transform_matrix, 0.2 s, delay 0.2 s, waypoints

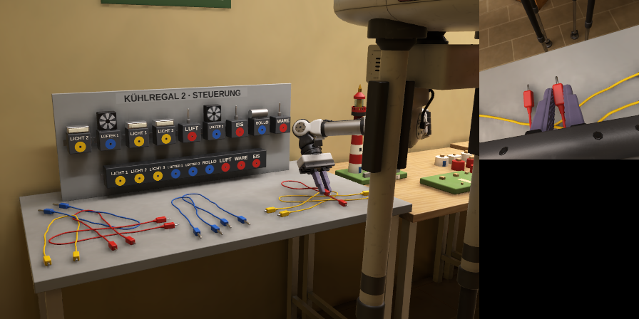R 613 -102 56, -65 6 -76, 8 100 1, 14. Base. Camera -535 809 508, 86 -45 -24, -46 -89 0
matrix: -0.759 0.078 -0.646 0.613 0.051 0.997 0.061 -0.102 0.649 0.014 -0.761 0.056; gripper: 0.014
base: 0.000 0.000 0.000

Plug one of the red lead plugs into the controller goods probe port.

matrix: -0.656 0.493 -0.571 0.645 0.364 0.870 0.332 -0.092 0.661 0.010 -0.751 0.104; gripper: 0.000
